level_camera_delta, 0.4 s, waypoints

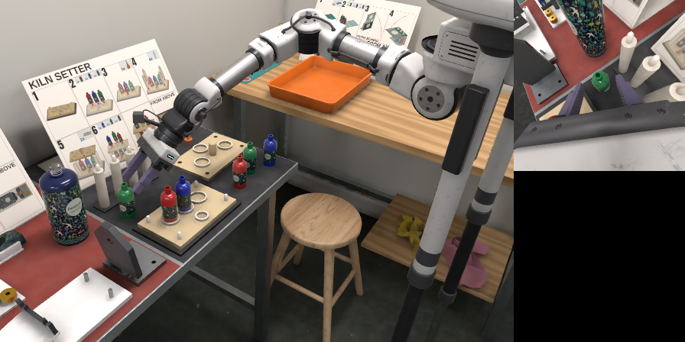R -273 668 919, -61 70 -38, -53 0 85, 58. Camera 1564, 1 57 82, 100 -3 0

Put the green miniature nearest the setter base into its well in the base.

R482543488500501500500
